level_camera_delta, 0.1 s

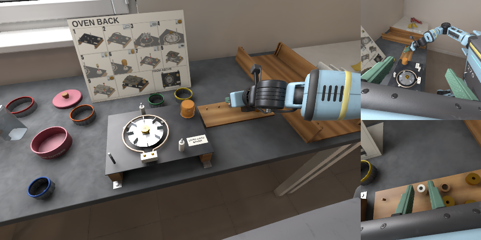R 200 440 492, -17 69 70, 97 1 23, 30. L -296 66 235, 92 33 24, 25 0 -97, 110. Base. Head -14 49. Camera 1285, 0 75 66, 100 0 0

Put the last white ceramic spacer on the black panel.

R500507500 L500500500 B500500500
